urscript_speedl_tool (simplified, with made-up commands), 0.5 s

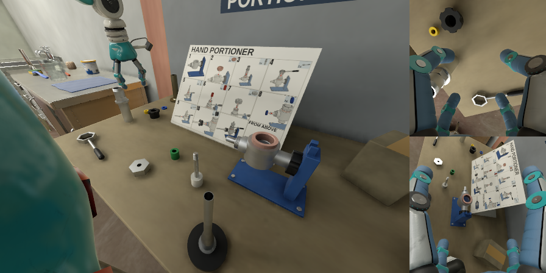R 239 -169 38, -48 53 70, 87 16 47, 126, tips 0 -73 123, 72 0 123, 0 72 123, -72 0 123. L -273 129 551, -1 99 14, 96 5 -28, 75, tips 0 44 123, 45 0 123, 0 -44 123, -45 0 123. Base. Head 44 35. Camera 1239, 0 58 82, 100 0 0

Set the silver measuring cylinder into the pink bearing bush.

right: speedl(in_tool([0.000, 0.000, 0.000, 0.00, 0.00, 0.00]), a=5)
right: rq_move(0)
right: set_thumb([0.000, 0.000, 0.000])
right: set_index([0.000, 0.000, 0.000])
right: set_middle([0.000, 0.000, 0.000])
right: set_ring([0.000, 0.000, 0.000])
left: speedl(in_tool([0.057, -0.205, 0.031, -0.11, -0.24, 0.01]), a=5)
left: rq_move(105)
left: set_thumb([0.000, 0.000, 0.000])
left: set_index([0.000, 0.000, 0.000])
left: set_middle([0.000, 0.000, 0.000])
left: set_ring([0.000, 0.000, 0.000])
set_base([0.000, 0.000, 0.000])
set_head([0.00, 0.00])
